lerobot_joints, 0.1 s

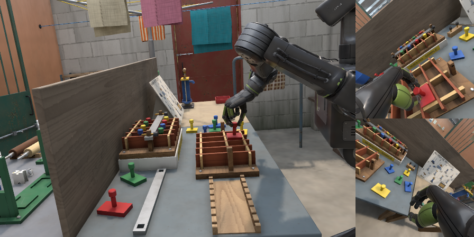R joints 98 109 -62 123 -82 85 -164, 301 -452 214, 0 0 -100, 100 0 0, 15, tips 15 32 124, 24 62 126, 6 62 126, -10 40 66, -22 39 60. L joints 123 4 -106 115 77 -82 124, 397 -59 131, 8 -6 -99, -98 -18 -7, 14, tips 15 -30 124, 24 -60 125, 7 -59 125, -10 -43 56, -22 -42 51. Torso joints 280. Base. Camera 304 1047 436, 27 -93 -24, -96 -26 -9
{"right_j1.pos": 97.6, "right_j2.pos": 108.6, "right_j3.pos": -62.0, "right_j4.pos": 122.6, "right_j5.pos": -82.5, "right_j6.pos": 85.1, "right_j7.pos": -164.0, "right_grip.pos": 16, "right_thumb_x.pos": 15.2, "right_thumb_y.pos": 31.8, "right_thumb_z.pos": 124.3, "right_index_x.pos": 23.6, "right_index_y.pos": 62.1, "right_index_z.pos": 125.6, "right_middle_x.pos": 6.0, "right_middle_y.pos": 61.7, "right_middle_z.pos": 125.6, "right_ring_x.pos": -10.0, "right_ring_y.pos": 40.5, "right_ring_z.pos": 66.2, "right_little_x.pos": -21.6, "right_little_y.pos": 39.4, "right_little_z.pos": 59.5, "left_j1.pos": 123.3, "left_j2.pos": 3.7, "left_j3.pos": -106.0, "left_j4.pos": 115.0, "left_j5.pos": 77.2, "left_j6.pos": -81.7, "left_j7.pos": 124.3, "left_grip.pos": 15, "left_thumb_x.pos": 14.7, "left_thumb_y.pos": -30.0, "left_thumb_z.pos": 124.2, "left_index_x.pos": 24.1, "left_index_y.pos": -59.7, "left_index_z.pos": 125.4, "left_middle_x.pos": 6.5, "left_middle_y.pos": -59.1, "left_middle_z.pos": 125.0, "left_ring_x.pos": -10.0, "left_ring_y.pos": -43.2, "left_ring_z.pos": 55.7, "left_little_x.pos": -21.9, "left_little_y.pos": -42.2, "left_little_z.pos": 50.9, "t1.pos": 280.4, "forward.pos": 0.0, "left.pos": 0.0, "turn_left.pos": 0.0}

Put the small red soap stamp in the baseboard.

{"right_j1.pos": 97.6, "right_j2.pos": 108.6, "right_j3.pos": -62.1, "right_j4.pos": 122.6, "right_j5.pos": -82.5, "right_j6.pos": 85.1, "right_j7.pos": -164.1, "right_grip.pos": 16, "right_thumb_x.pos": 15.1, "right_thumb_y.pos": 31.7, "right_thumb_z.pos": 124.4, "right_index_x.pos": 23.7, "right_index_y.pos": 62.3, "right_index_z.pos": 125.7, "right_middle_x.pos": 6.0, "right_middle_y.pos": 61.7, "right_middle_z.pos": 125.6, "right_ring_x.pos": -10.1, "right_ring_y.pos": 40.8, "right_ring_z.pos": 66.3, "right_little_x.pos": -21.4, "right_little_y.pos": 39.4, "right_little_z.pos": 59.5, "left_j1.pos": 122.2, "left_j2.pos": 2.6, "left_j3.pos": -106.4, "left_j4.pos": 112.4, "left_j5.pos": 78.7, "left_j6.pos": -81.7, "left_j7.pos": 121.7, "left_grip.pos": 0, "left_thumb_x.pos": 15.8, "left_thumb_y.pos": -41.9, "left_thumb_z.pos": 121.2, "left_index_x.pos": 22.6, "left_index_y.pos": -52.7, "left_index_z.pos": 123.0, "left_middle_x.pos": 6.3, "left_middle_y.pos": -54.2, "left_middle_z.pos": 122.9, "left_ring_x.pos": -10.1, "left_ring_y.pos": -43.5, "left_ring_z.pos": 55.4, "left_little_x.pos": -21.6, "left_little_y.pos": -42.2, "left_little_z.pos": 51.0, "t1.pos": 280.4, "forward.pos": 0.0, "left.pos": 0.0, "turn_left.pos": 0.0}
